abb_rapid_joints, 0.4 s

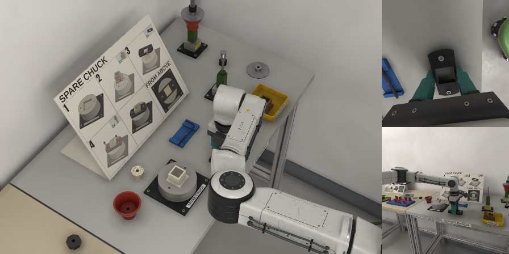R joints 14 88 101 91 92 79 13, 690 -466 22, 0 0 -100, -88 48 0, 48. Torso joints 349. Base. Camera 725 520 1320, 4 -64 -77, -100 -7 0
MoveAbsJ [14.3,88.0,100.8,91.1,92.1,79.2,12.7], vmax, fine, tool0;
g_MoveTo 48.4;
Set_torso [348.7];
Set_base [0.0,0.0,0.0];

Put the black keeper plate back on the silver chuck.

MoveAbsJ [11.9,94.1,94.2,93.0,86.0,85.5,13.8], vmax, fine, tool0;
g_MoveTo 38.4;
Set_torso [347.9];
Set_base [-0.1,0.1,0.0];
